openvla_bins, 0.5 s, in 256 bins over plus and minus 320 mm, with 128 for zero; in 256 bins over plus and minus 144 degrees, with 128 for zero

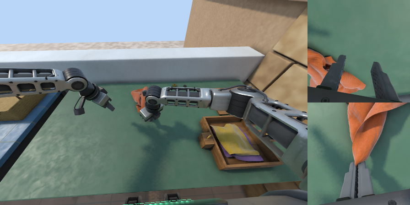R -18 91 569, -9 57 82, 76 -49 43, 2. L -232 21 523, 13 46 88, -87 -36 32, 44. Base. Head -4 48. Camera 548, 0 -67 -74

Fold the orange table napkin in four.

125 152 107 122 131 125 0 167 131 137 130 129 127 101 128 128 128 128 128
